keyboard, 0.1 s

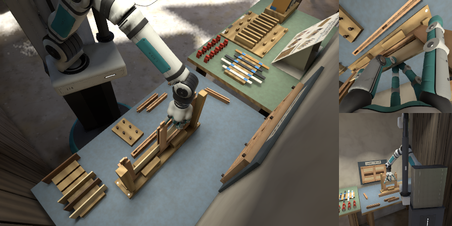R 68 763 423, -5 100 -4, 74 1 -67, 4, tips 0 -9 146, 100 -33 140, 7 8 146, -6 8 147, -89 -29 145. Base. Camera 934, 4 85 53, 100 -5 0

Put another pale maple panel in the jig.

> f14 w1 x4
